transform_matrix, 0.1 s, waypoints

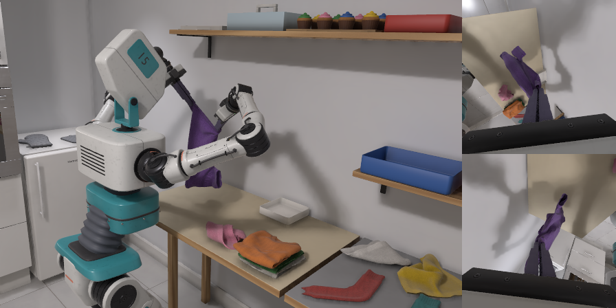R 458 -73 1175, 27 73 -63, -92 1 -39, 4. L 458 105 1249, 40 -49 -77, 89 -1 46, 3. Base. Camera -644 -1196 1514, 70 66 -28, 70 -72 4
right matrix: 0.275 -0.922 0.271 0.458 -0.687 0.009 0.727 -0.073 -0.673 -0.386 -0.631 1.175; gripper: 0.004
left matrix: 0.232 0.887 0.398 0.458 0.870 -0.006 -0.493 0.105 -0.435 0.461 -0.774 1.249; gripper: 0.003
base: 0.000 0.000 0.000

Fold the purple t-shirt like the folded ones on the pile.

right matrix: 0.275 -0.923 0.268 0.458 -0.684 0.008 0.730 -0.064 -0.676 -0.384 -0.629 1.156
left matrix: 0.219 0.875 0.431 0.458 0.898 -0.007 -0.441 0.099 -0.383 0.483 -0.787 1.254; gripper: 0.000
